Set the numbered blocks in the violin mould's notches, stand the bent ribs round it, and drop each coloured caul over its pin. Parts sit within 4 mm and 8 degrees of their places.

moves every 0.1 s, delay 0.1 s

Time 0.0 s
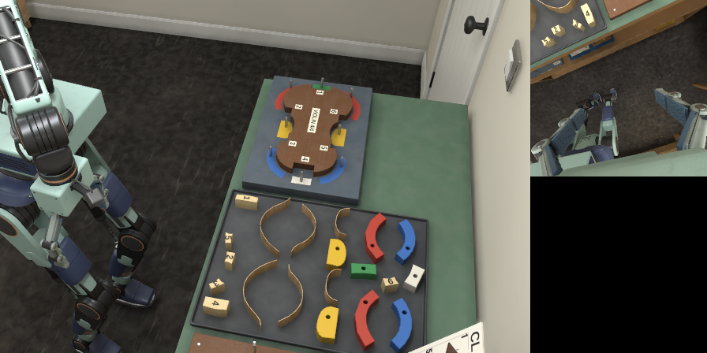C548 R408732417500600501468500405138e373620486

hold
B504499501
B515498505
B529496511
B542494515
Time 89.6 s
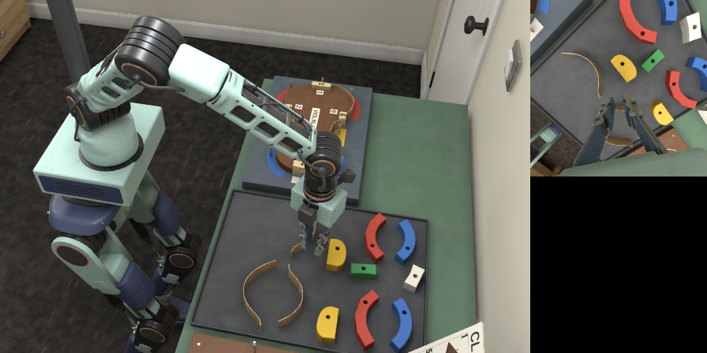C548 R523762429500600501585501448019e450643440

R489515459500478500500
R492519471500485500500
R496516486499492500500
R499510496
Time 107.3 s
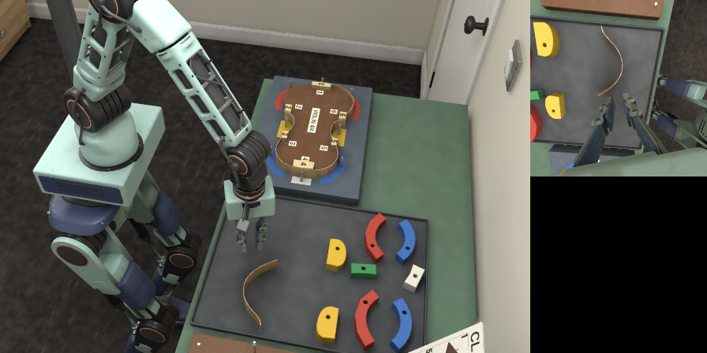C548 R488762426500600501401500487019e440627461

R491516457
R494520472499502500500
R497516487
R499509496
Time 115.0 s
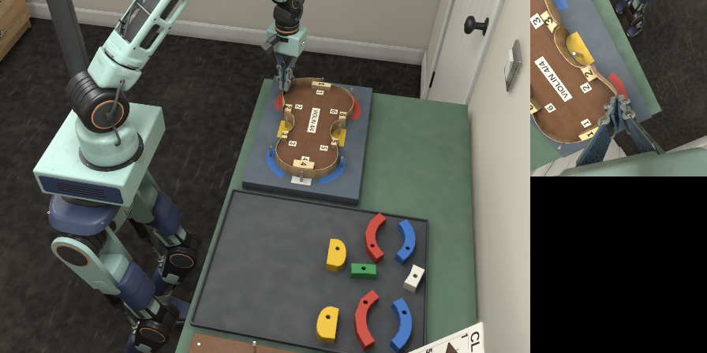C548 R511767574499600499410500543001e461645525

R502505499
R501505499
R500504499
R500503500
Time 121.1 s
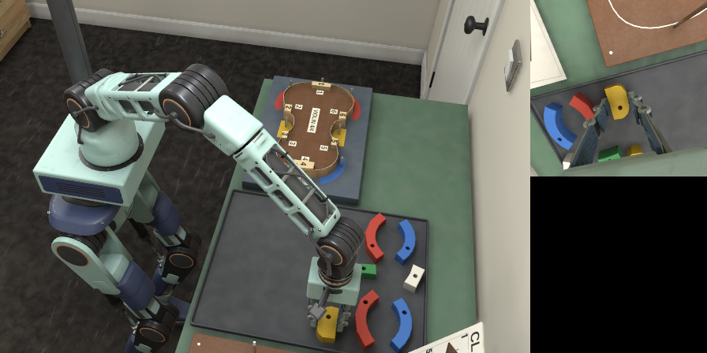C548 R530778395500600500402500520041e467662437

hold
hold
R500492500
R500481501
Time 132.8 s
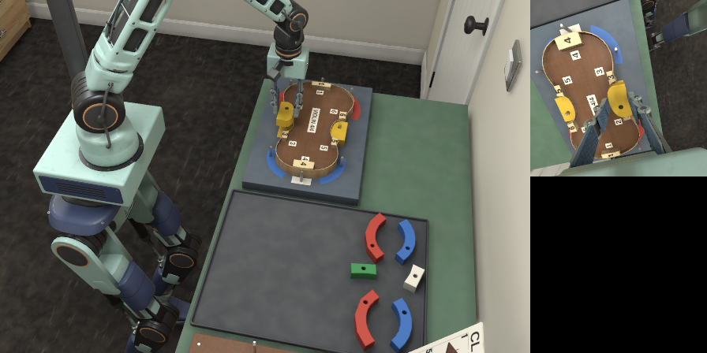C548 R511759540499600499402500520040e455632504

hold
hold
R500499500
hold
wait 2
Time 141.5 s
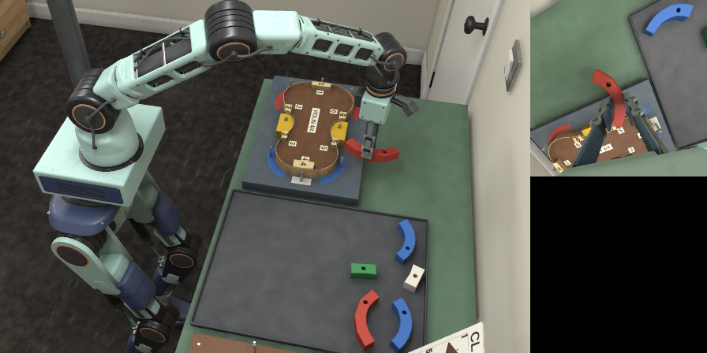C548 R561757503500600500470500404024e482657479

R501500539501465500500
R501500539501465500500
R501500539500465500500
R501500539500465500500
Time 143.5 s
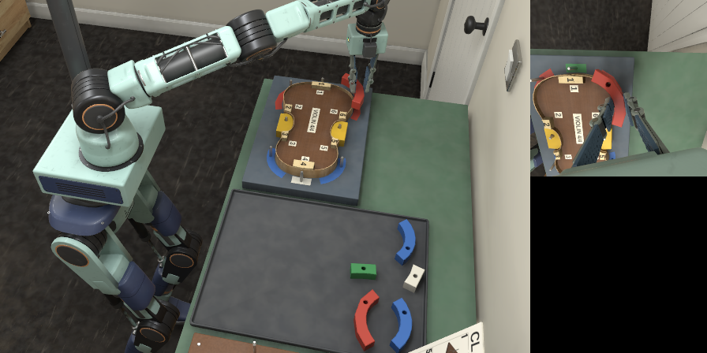C548 R563761565500600500600500509024e490685516

R500502499
R500505500500501500500
R500506499
R500505500
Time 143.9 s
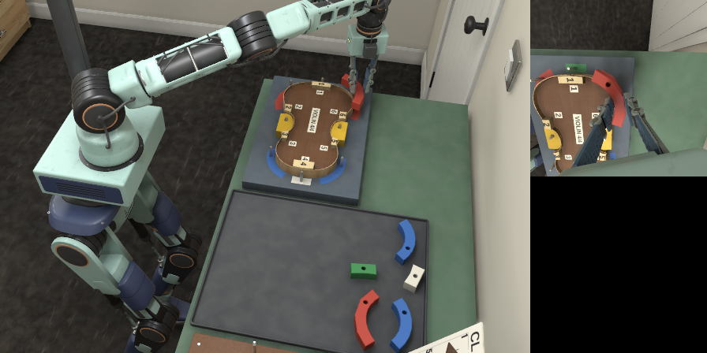C548 R563762565499600500600501508024e490686517

R500504500
R500505500
R500505500
R500505500
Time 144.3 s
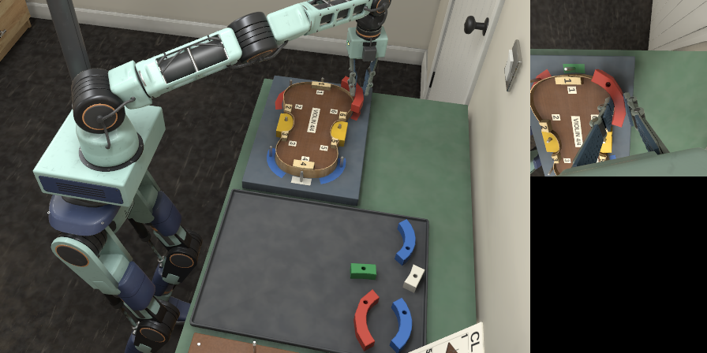C548 R563764565499600500600501508024e490687516

R500505500
R500505500
R500505500
R500504500
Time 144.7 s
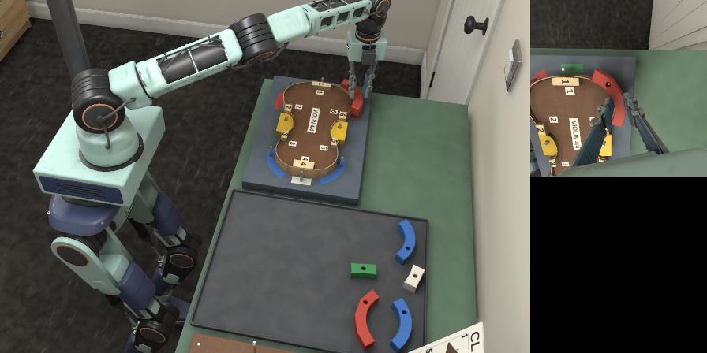C548 R563767565499600500600501508024e491688516

R500503500
R500502500500500500510
R500501500500500500508
hold
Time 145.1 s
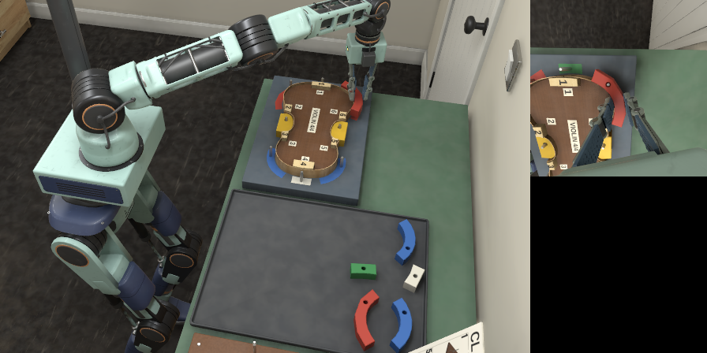C548 R563768565499600500600501508029e491688516

hold
hold
hold
R500492498
R499485491500501500509
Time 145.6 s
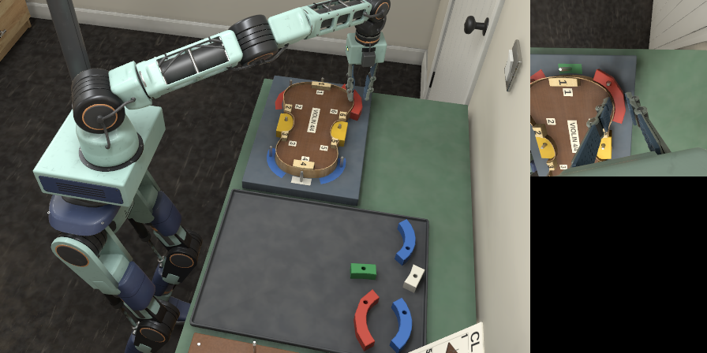C548 R563767565499600500600501508033e491687516

R497483470e503473464
R495487447500502500500
R495492435501503500500
R493497434500504501500
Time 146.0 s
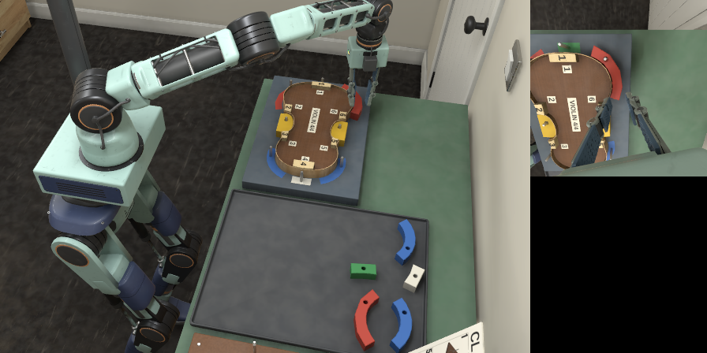C548 R562761549500600500600500505033e491677502

R493500433500504501500
R494500434500503501500
R494499432500503501500e487485455
R494500434500503501500e487489458
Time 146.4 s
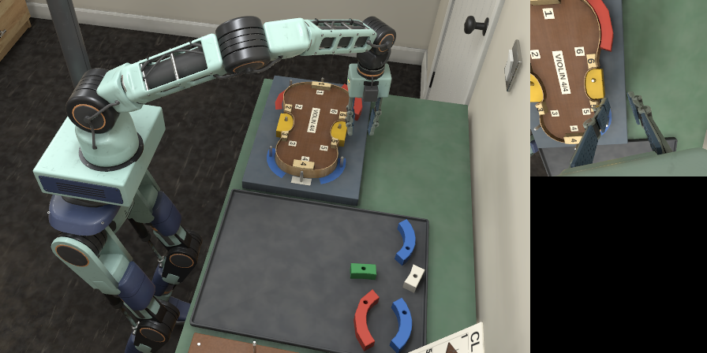C548 R559761520500600501600500500042e487665480

R494500434499503501500e485491461
R493500434499503500500
R493500434499503500500
R494500434500504501500
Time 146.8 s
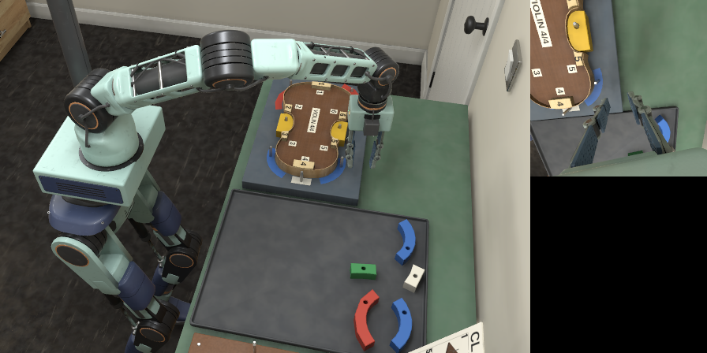C548 R556761487500600501600500495042e478659458

R494501434500504501500
R494500432499503500500
R494499434499503500500e486504472
R494500435500503500500
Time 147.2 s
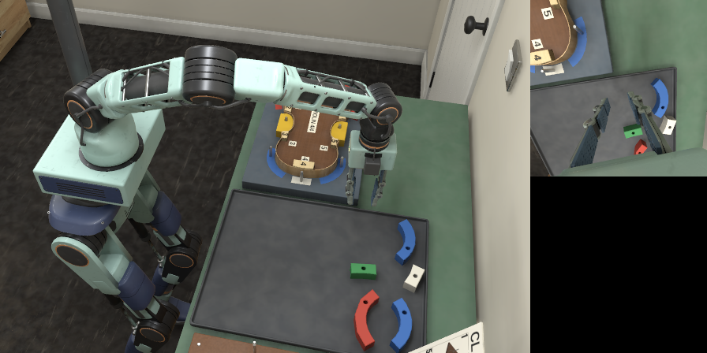C548 R554761458500600500599500490042e472660446

R494501434500503500500
R494500435499503500500
R494500434499504500500
R493501434500504500500
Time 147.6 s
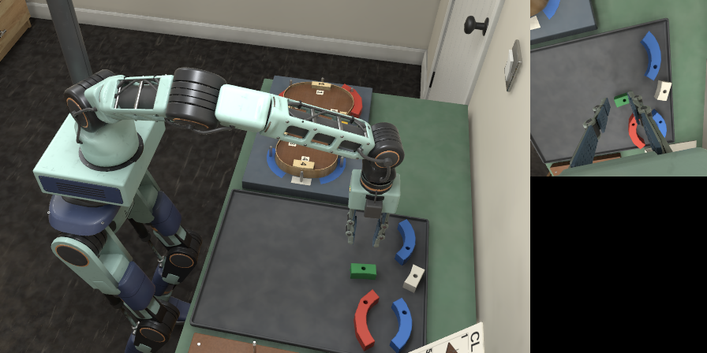C548 R551761433500600501599500486042e468662438

R493504435500503500500
R495509441499502500500
R496516452499502500500e502526486
R497519469499502500500e502523489
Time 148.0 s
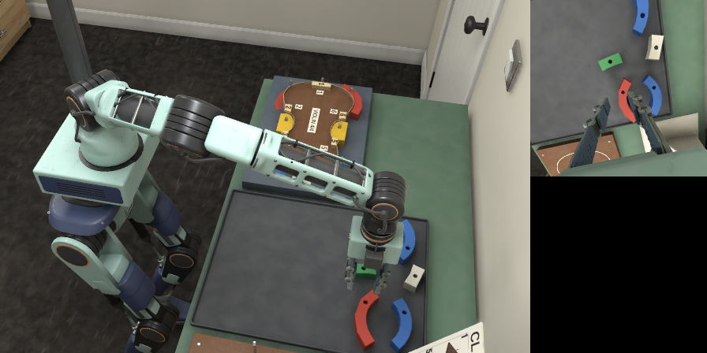C548 R549765404500600501598501481042e467674428

R499515485e502513495
R500509496
hold
hold
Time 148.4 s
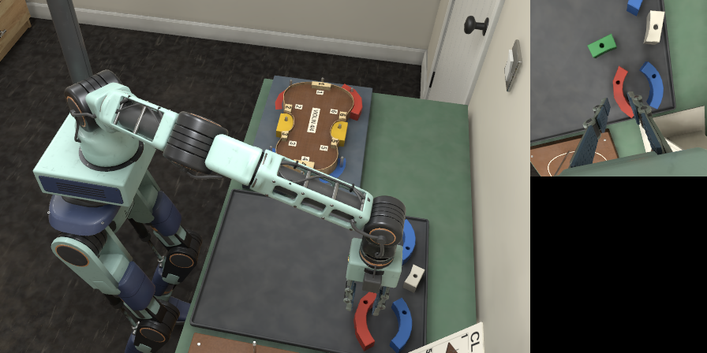C548 R548770400500600501598501480042e467678427

R500500500
hold
R500501500
R500505500
R500511500
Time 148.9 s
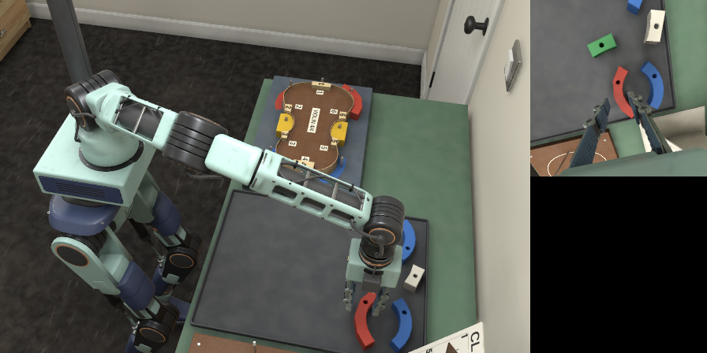C548 R548770400500600500598500480042e467678427

R501516500
R501517500
R500512500
R500508500
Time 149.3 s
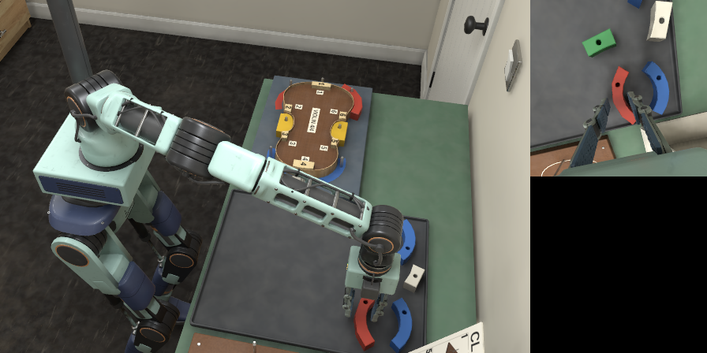C548 R548777400500600500598500480042e468681426

hold
hold
R500500500500500500472
hold
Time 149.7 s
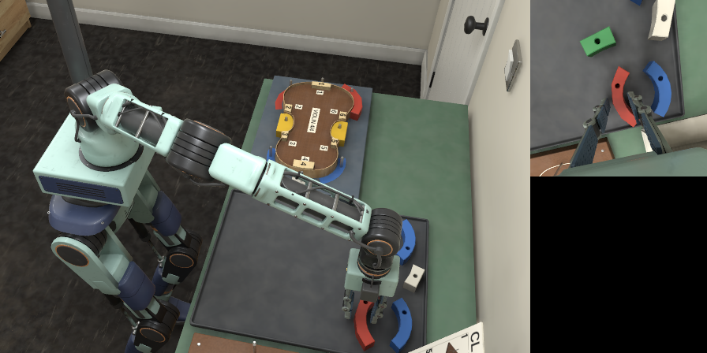C548 R548778400500600500598500480041e468682426

hold
hold
hold
hold
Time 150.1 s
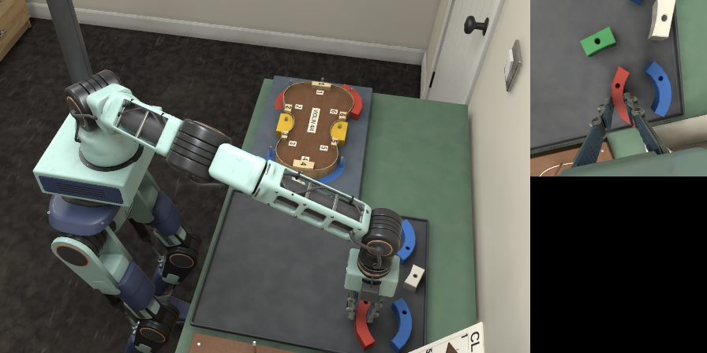C548 R548778400500600500598500480025e468682426

hold
hold
R500492500
R500481501
R498464508500501500500
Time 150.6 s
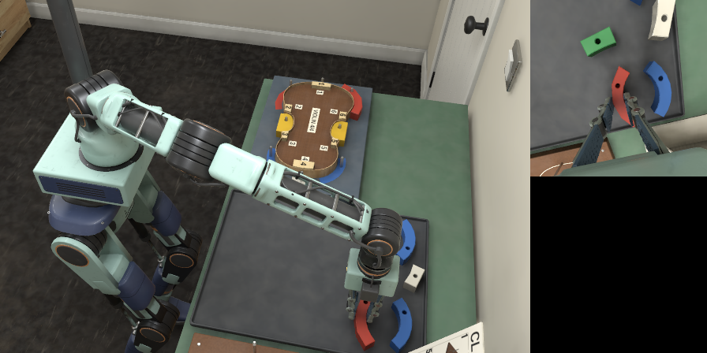C548 R548777400500600500598500480024e468681426

R496454519
R492460536500502500500
R489475553501503501500e484462511
R487488561501504501500
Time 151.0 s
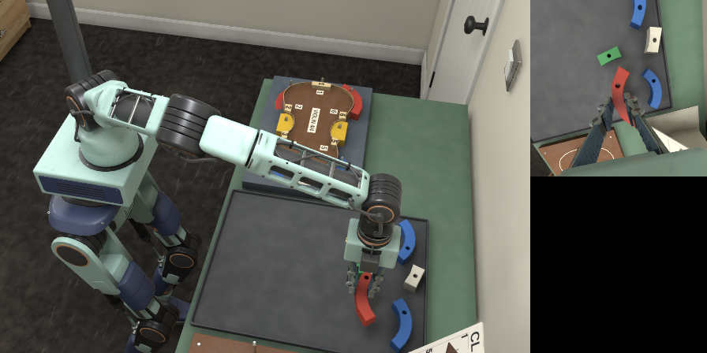C548 R546759411500600500597500477024e462663431

R487495562500504501500
R487499564501504501500
R487500565501503500500
R487500563501503500500
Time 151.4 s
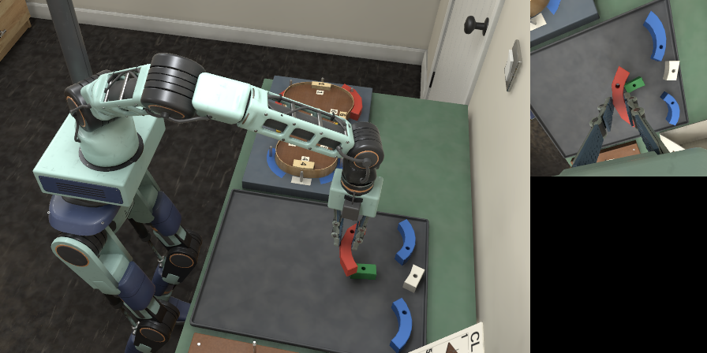C548 R541757436500600500596500472024e459653437

R487499563501504501500e500483521
R487499563501504501500e502486521
R487500564500504500500e503487524
R487500564500504500500
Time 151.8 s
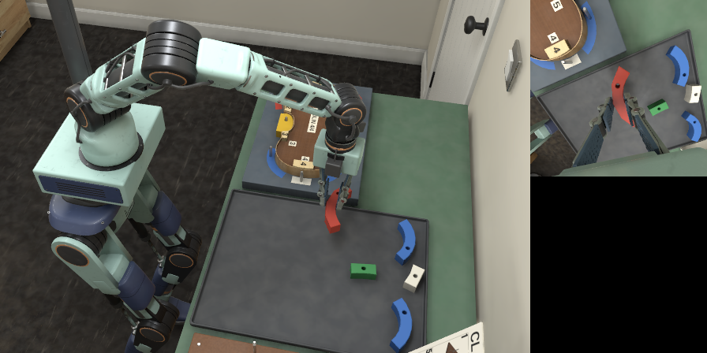C548 R535757463499600500594501467024e459645447

R487500563501503500500
R487500564501503500500
R487499564501504500500
R487499565501504501500
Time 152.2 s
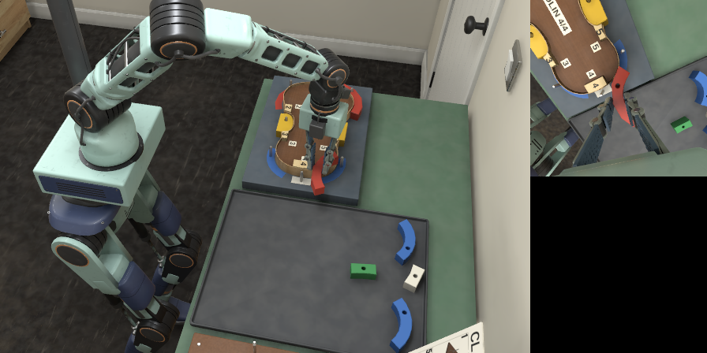C548 R528757495500600500592500461024e462639463

R487500563501503501500
R487500562500503500500
R487500563500504500500e510502530
R487499563501504500500e510505529
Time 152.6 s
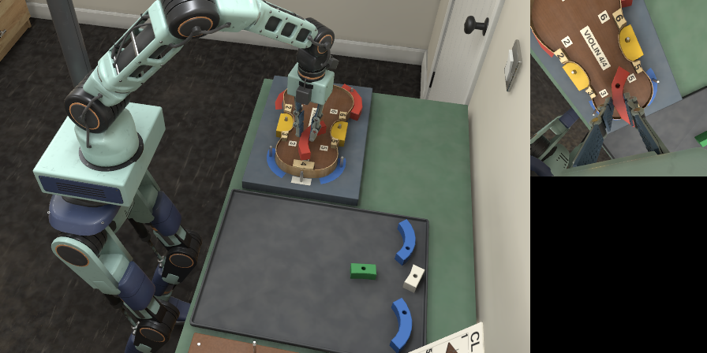C548 R523757519499600500590501457024e465638474

R487500564501504500500e510506532
R487499564501503500500e509507535
R487500565501503500500e509509537
R487501563501504500500e509512537
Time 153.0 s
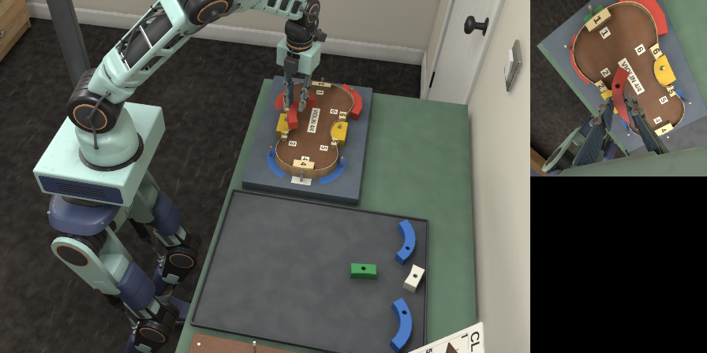C548 R517756547498600500587501451024e469641488

R488502558501504499500e507513535
R489505550
R492507537501502500500
R496507521
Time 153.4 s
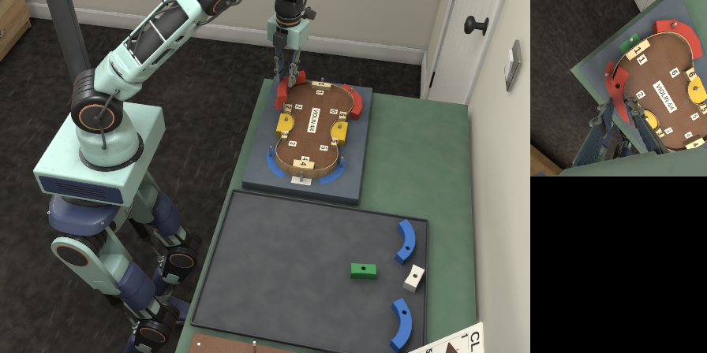C548 R511758572499600500585501447024e472647504

R499506507
R500504500
hold
hold
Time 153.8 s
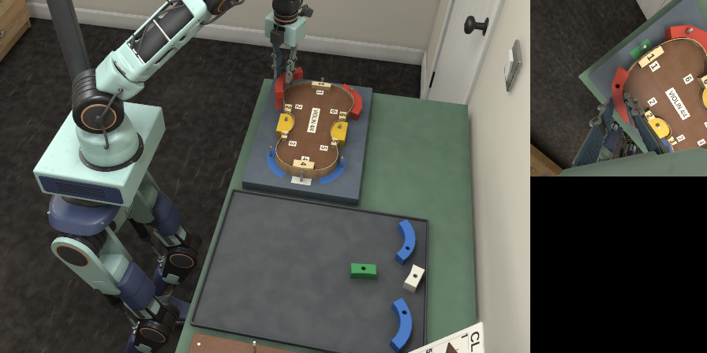C548 R510761578498600501584502446024e474650508

R500499500
hold
R500502500
R500504500
R500505500
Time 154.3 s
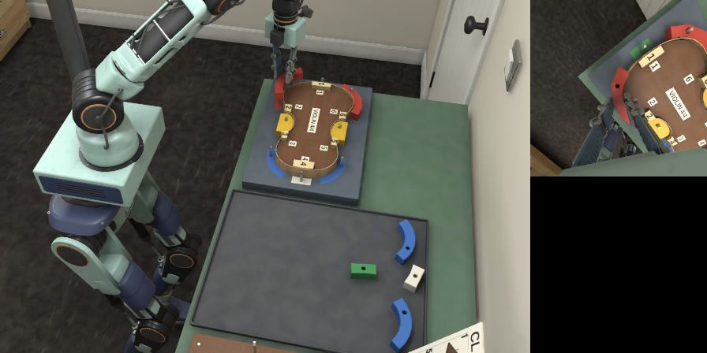C548 R510761578498600501584502446024e474650508

R500505500
R500505500
R500504500
R500504500
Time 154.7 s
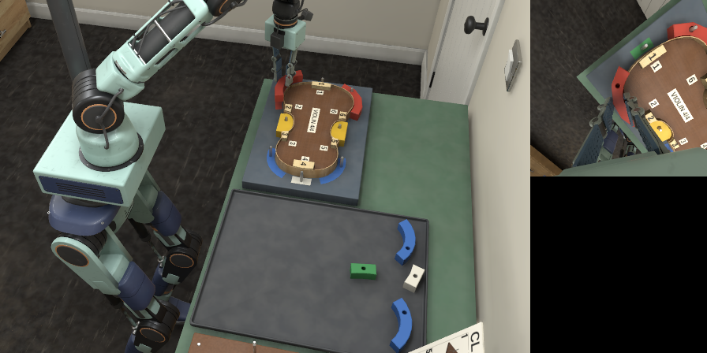C548 R510763578499600501584502446024e474650509

R500505500
R500505500
R500505501
R500505501
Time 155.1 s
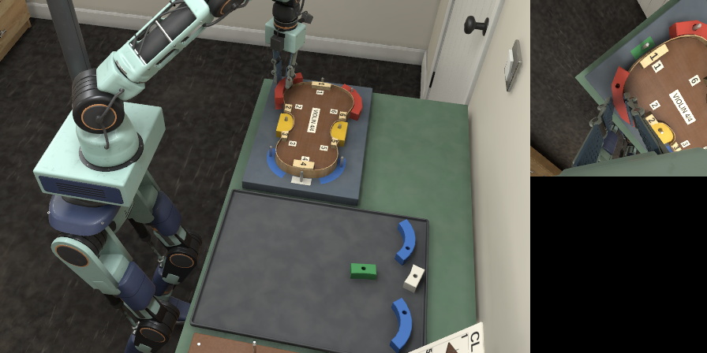C548 R510765578498600501584502446024e475651509

R500505500
R500503500
R500502500500500500510
R500501500500500500508
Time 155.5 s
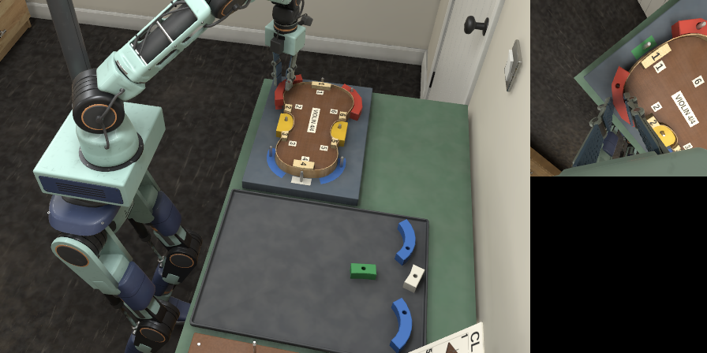C548 R510767578498600501584502446025e476652510

hold
hold
hold
hold
R500493497
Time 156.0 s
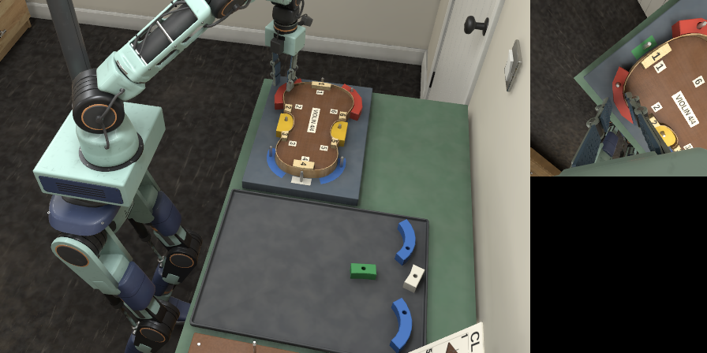C548 R510767578499600501584502446033e476652510

R502486492500499500540
R508485473500497500500
R513489453500496500500
R517493442500495500500
